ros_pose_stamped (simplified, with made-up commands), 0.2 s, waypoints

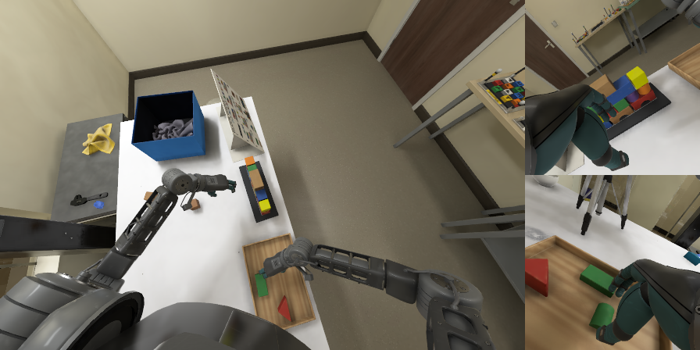R 126 -64 54, -16 -11 -98, -58 82 0, 60, tips 15 9 125, 24 85 126, 7 84 125, -10 41 66. L 359 236 181, 0 -2 -100, -59 81 -1, 62, tips 15 -8 125, 24 -85 126, 7 -85 126, -10 -40 66. Base. Head 17 69. Camera 213 17 904, 35 11 -93, 30 -95 0
right_pose: {position: {x: 0.1260, y: -0.0643, z: 0.0543}, orientation: {x: 0.301, y: -0.949, z: 0.030, w: 0.092}}
right_gripper: {position: 0.0604}
right_thumb: {thumb_x: 0.0152, thumb_y: 0.0091, thumb_z: 0.1246}
right_index: {index_x: 0.0239, index_y: 0.0848, index_z: 0.1257}
right_middle: {middle_x: 0.0066, middle_y: 0.0841, middle_z: 0.1254}
right_ring: {ring_x: -0.0102, ring_y: 0.0406, ring_z: 0.0656}
left_pose: {position: {x: 0.3591, y: 0.2360, z: 0.1811}, orientation: {x: 0.312, y: -0.950, z: 0.009, w: 0.002}}
left_gripper: {position: 0.0615}
left_thumb: {thumb_x: 0.0149, thumb_y: -0.0083, thumb_z: 0.1246}
left_index: {index_x: 0.0239, index_y: -0.0851, index_z: 0.1257}
left_middle: {middle_x: 0.0067, middle_y: -0.0846, middle_z: 0.1258}
left_ring: {ring_x: -0.0097, ring_y: -0.0401, ring_z: 0.0656}
base: {forward: 0.0000, left: 0.0000, turn_left: 0.000}
head: {pan: 0.302, tilt: 1.199}

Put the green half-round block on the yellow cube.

right_gripper: {position: 0.0603}
right_thumb: {thumb_x: 0.0155, thumb_y: 0.0087, thumb_z: 0.1247}
right_middle: {middle_x: 0.0066, middle_y: 0.0840, middle_z: 0.1255}
right_ring: {ring_x: -0.0103, ring_y: 0.0408, ring_z: 0.0653}
left_pose: {position: {x: 0.3426, y: 0.2556, z: 0.1602}, orientation: {x: 0.312, y: -0.950, z: 0.007, w: 0.002}}
left_gripper: {position: 0.0614}
left_thumb: {thumb_x: 0.0150, thumb_y: -0.0080, thumb_z: 0.1246}
left_index: {index_x: 0.0238, index_y: -0.0848, index_z: 0.1256}
left_middle: {middle_x: 0.0067, middle_y: -0.0849, middle_z: 0.1258}
left_ring: {ring_x: -0.0097, ring_y: -0.0401, ring_z: 0.0657}
